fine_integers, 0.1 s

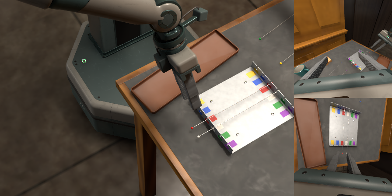R 589 -178 101, 36 12 -93, 93 -10 35, 32. L 571 197 273, 73 -50 -46, -54 -84 6, 128. Camera 1046 -565 1095, -44 26 -86, 52 85 -1
58936,-17798,10119,21519,19957,5217,3223,57052,19681,27328,23434,-6348,13876,12800

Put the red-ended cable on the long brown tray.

60087,-17273,7245,20641,20509,3942,3223,57022,19696,27336,23409,-6360,13892,12800
